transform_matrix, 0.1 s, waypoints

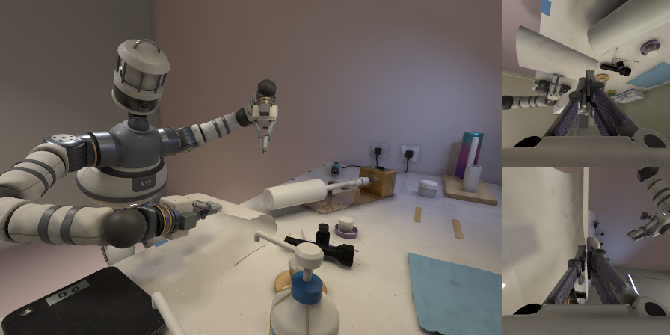R 490 -44 90, -8 98 -19, 1 19 98, 1. L 500 179 228, 29 -50 -81, 86 50 0, 0. Camera 915 -441 337, -58 78 -23, 80 60 1
right matrix: -0.997 0.007 -0.079 0.490 -0.076 0.194 0.978 -0.044 0.022 0.981 -0.193 0.090; gripper: 0.001
left matrix: -0.411 0.864 0.292 0.500 0.703 0.504 -0.501 0.179 -0.580 0.000 -0.814 0.228; gripper: 0.000

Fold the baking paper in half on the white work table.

right matrix: -0.997 0.004 -0.082 0.490 -0.079 0.233 0.969 -0.062 0.023 0.972 -0.232 0.073; gripper: 0.000
left matrix: -0.418 0.860 0.293 0.501 0.700 0.510 -0.500 0.179 -0.579 -0.003 -0.815 0.227
